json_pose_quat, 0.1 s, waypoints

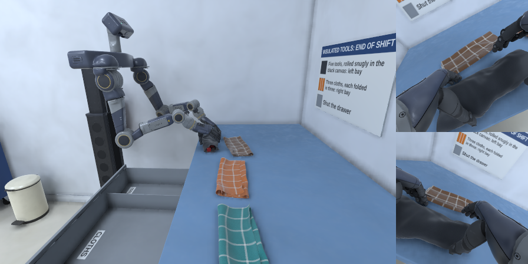R 558 -80 873, 24 26 -94, 97 0 25, 87, tips 15 -4 125, 21 98 126, 4 98 126, -13 98 122, -27 98 106. L 552 62 843, -2 -25 -97, -100 0 3, 96, tips 15 11 123, 21 -104 125, 4 -105 125, -13 -105 122, -28 -103 103. Base. Camera 631 -1213 1282, -12 95 -30, 99 11 -4
{"right": {"position": [0.558, -0.080, 0.873], "rotation": [0.003, -0.683, -0.708, -0.179], "gripper": 0.087, "thumb": [0.015, -0.004, 0.125], "index": [0.021, 0.098, 0.126], "middle": [0.004, 0.098, 0.126], "ring": [-0.013, 0.098, 0.122], "little": [-0.027, 0.098, 0.106]}, "left": {"position": [0.552, 0.062, 0.843], "rotation": [0.100, 0.702, -0.701, 0.082], "gripper": 0.096, "thumb": [0.015, 0.011, 0.123], "index": [0.021, -0.104, 0.125], "middle": [0.004, -0.105, 0.125], "ring": [-0.013, -0.105, 0.122], "little": [-0.028, -0.103, 0.103]}, "base": [0.000, 0.000, 0.000]}

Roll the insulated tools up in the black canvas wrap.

{"right": {"position": [0.560, -0.080, 0.867], "rotation": [0.028, -0.690, -0.707, -0.154], "ring": [-0.013, 0.099, 0.122], "little": [-0.027, 0.099, 0.106]}, "left": {"position": [0.552, 0.062, 0.842], "rotation": [0.097, 0.701, -0.701, 0.090], "thumb": [0.015, 0.011, 0.124], "index": [0.021, -0.105, 0.125], "middle": [0.004, -0.104, 0.125], "ring": [-0.013, -0.106, 0.122], "little": [-0.028, -0.104, 0.103]}}
